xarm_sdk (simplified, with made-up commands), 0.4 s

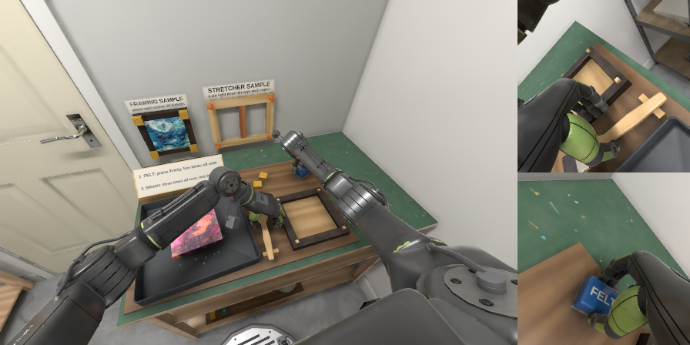R 607 -418 839, 0 1 -100, 29 -96 -1, 39, tips 16 19 124, 24 72 125, 7 72 125, -10 43 56, -22 42 51. L 387 -164 880, 0 0 -100, 29 96 0, 44, tips 15 -18 124, 21 -76 125, 4 -76 125, -12 -77 122, -27 -79 109. Base. Camera 101 -31 1428, 66 -25 -71, -35 -94 0
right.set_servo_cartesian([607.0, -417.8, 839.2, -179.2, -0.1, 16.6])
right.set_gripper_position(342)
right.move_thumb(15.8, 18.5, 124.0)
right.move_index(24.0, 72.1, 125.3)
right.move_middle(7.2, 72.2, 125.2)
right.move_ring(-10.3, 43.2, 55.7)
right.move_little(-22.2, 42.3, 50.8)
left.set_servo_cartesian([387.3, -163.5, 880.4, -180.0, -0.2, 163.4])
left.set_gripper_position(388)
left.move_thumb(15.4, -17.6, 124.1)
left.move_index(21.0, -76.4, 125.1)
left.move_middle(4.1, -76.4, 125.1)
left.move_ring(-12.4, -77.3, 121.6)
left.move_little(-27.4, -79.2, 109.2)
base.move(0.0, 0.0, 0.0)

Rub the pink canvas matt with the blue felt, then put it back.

right.set_servo_cartesian([606.7, -417.8, 839.4, -179.2, -0.1, 16.6])
right.set_gripper_position(232)
right.move_thumb(15.8, 17.4, 124.0)
right.move_index(23.9, 73.1, 125.3)
right.move_middle(7.1, 73.2, 125.2)
right.move_ring(-10.7, 42.8, 55.2)
right.move_little(-21.8, 42.2, 50.8)
left.set_servo_cartesian([386.9, -163.6, 871.0, -179.9, -0.2, 163.5])
left.set_gripper_position(301)
left.move_thumb(15.4, -22.6, 124.0)
left.move_index(21.0, -72.4, 125.1)
left.move_middle(4.1, -71.4, 125.1)
left.move_ring(-12.4, -72.3, 121.6)
left.move_little(-27.4, -73.2, 109.2)
